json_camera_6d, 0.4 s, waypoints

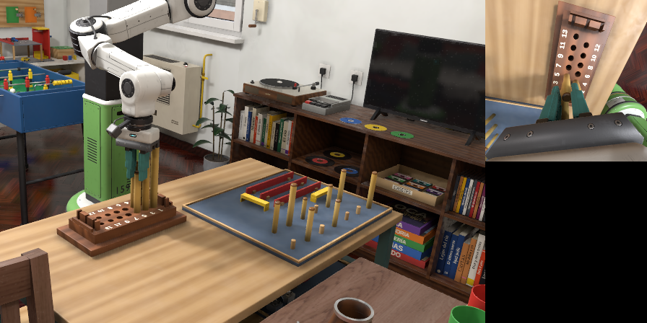R -265 31 1354, -9 94 33, -94 -18 27, 22. Base. Camera 658, 8 -94 -33
{"arm": {"position": [-0.265, 0.031, 1.354], "rotation": [-0.316, 0.288, -0.904, -0.945, -0.183, 0.272], "gripper": 0.022}, "base": [0.000, 0.000, 0.000]}

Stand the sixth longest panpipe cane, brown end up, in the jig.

{"arm": {"position": [-0.262, 0.010, 1.345], "rotation": [-0.329, 0.290, -0.899, -0.940, -0.186, 0.285], "gripper": 0.022}, "base": [0.000, 0.000, 0.000]}
